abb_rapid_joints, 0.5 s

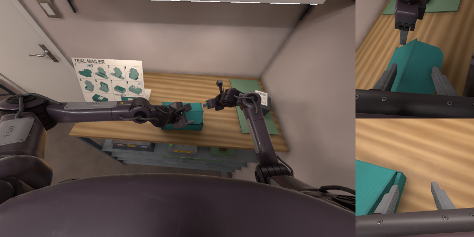R joints 19 18 -9 90 -60 -58 52, 598 -169 105, 50 21 -84, 37 -93 -2, 60. L joints 70 42 -98 117 -21 -33 53, 474 -41 171, 50 -57 -65, -86 -28 -42, 64. Torso joints 875. Base. Head 3 58. Camera 123 2 692, 53 2 -85, 4 -100 0
T_ROB_R: MoveAbsJ [19.2,18.4,-9.2,90.2,-59.9,-57.6,51.8], vmax, fine, tool0;
T_ROB_R: g_MoveTo 60.1;
T_ROB_L: MoveAbsJ [70.0,42.0,-98.2,116.9,-21.1,-33.0,52.7], vmax, fine, tool0;
T_ROB_L: g_MoveTo 64.2;
Set_torso [875.3];
Set_base [0.0,0.0,0.0];
Set_head [2.5,58.0];

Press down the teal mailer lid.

T_ROB_R: MoveAbsJ [42.3,8.1,-15.2,56.7,-59.3,-66.5,49.5], vmax, fine, tool0;
T_ROB_L: MoveAbsJ [69.9,41.9,-98.2,116.8,-21.0,-33.1,52.6], vmax, fine, tool0;
Set_base [-0.1,0.0,0.0];
